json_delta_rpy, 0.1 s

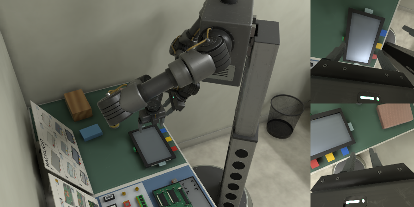R 282 13 120, 53 -4 -84, 41 -86 30, 40. L 317 181 148, 11 -14 -98, -79 -61 0, 94. Base. Camera 17 1248 1244, 19 -73 -65, -97 -25 -1

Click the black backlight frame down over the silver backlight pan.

{"done": true}
